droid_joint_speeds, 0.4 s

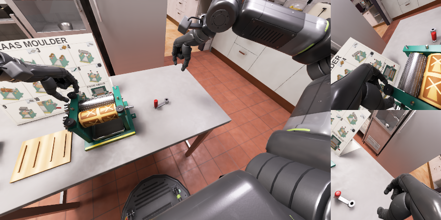R joints 139 64 -112 112 89 -68 40, 504 -275 1012, -1 0 -100, 99 16 -1, 21, tips 15 22 124, 15 72 125, 6 44 74, -10 40 66, -21 39 59. L joints 128 48 -112 104 98 -50 17, 534 150 958, 0 0 -100, -78 63 0, 19, tips 15 -23 124, 15 -71 125, 6 -43 74, -10 -40 66, -22 -39 59. Torso joints 191. Base. Camera 140 -33 1266, 53 -29 -80, -40 -91 6

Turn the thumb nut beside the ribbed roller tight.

[0.00, 0.00, 0.00, 0.00, 0.00, 0.00, 0.00, 0.79, 0.000, 0.000, 0.000, 0.000, 0.000, 0.000, 0.000, 0.000, 0.000, 0.000, 0.000, 0.000, 0.000, 0.000, 0.000, 0.14, -0.12, -0.12, 0.17, -0.52, -0.22, 1.20, 0.80, 0.000, 0.000, 0.000, 0.000, 0.000, 0.000, 0.000, 0.000, 0.000, 0.000, 0.000, 0.000, 0.000, 0.000, 0.000, 0.000, 0.000, 0.000, 0.000]
